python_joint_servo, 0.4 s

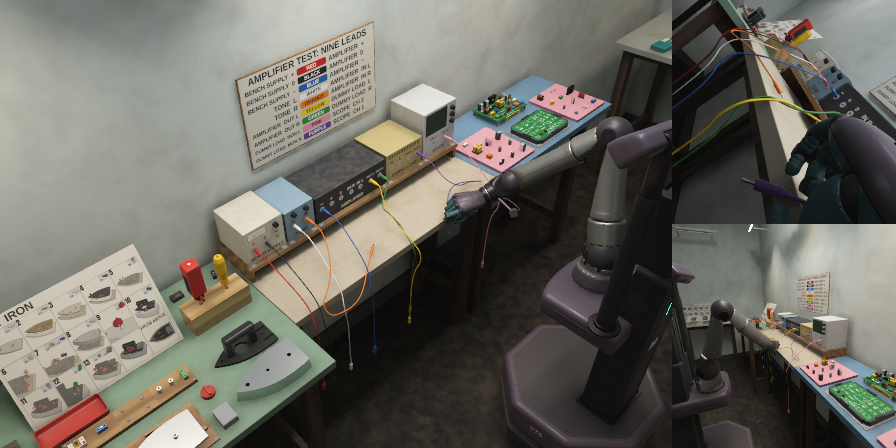R joints 44 26 52 119 83 39 -151, 495 184 790, 41 40 -82, 14 86 49, 15, tips 17 26 106, 17 68 108, 6 43 74, -10 40 66, -21 39 60. Torso joints 415. Base. Camera -464 1393 2113, 60 -46 -65, -65 -76 -6
arm.servo_j([0.772, 0.451, 0.907, 2.079, 1.445, 0.681, -2.631])
arm.gripper.move(0.015)
arm.move_thumb(0.017, 0.026, 0.106)
arm.move_index(0.017, 0.068, 0.108)
arm.move_middle(0.006, 0.043, 0.074)
arm.move_ring(-0.010, 0.040, 0.066)
arm.move_little(-0.021, 0.039, 0.060)
torso.move(0.415)
base.move(0.000, 0.000, 0.000)

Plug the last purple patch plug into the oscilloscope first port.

arm.servo_j([0.778, 0.463, 0.912, 2.087, 1.469, 0.680, -2.678])
arm.move_thumb(0.017, 0.026, 0.107)
arm.move_ring(-0.010, 0.040, 0.065)
